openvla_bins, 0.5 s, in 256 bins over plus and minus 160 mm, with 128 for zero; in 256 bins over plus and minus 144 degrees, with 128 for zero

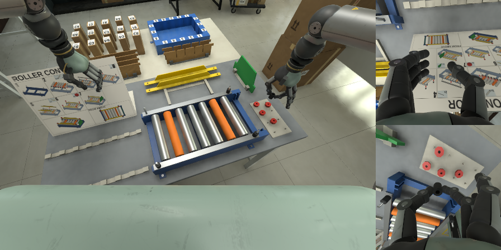R 400 -144 687, 0 50 87, 75 58 -33, 14, tips 0 -18 145, 23 79 145, 0 14 147, -23 81 144. L -401 -164 610, 0 50 87, -98 15 -9, 38, tips 0 29 145, 23 -27 147, 0 -27 147, -23 -27 146. Base. Head 0 60. Camera 678, 0 -50 -87

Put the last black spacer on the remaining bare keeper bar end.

128 128 127 128 128 128 0 128 128 128 128 128 128 128 128 128 128 128 128 127 129 127 128 128 128 78 128 128 128 128 128 128 128 128 128 128 128 128 134 124 129 128 128
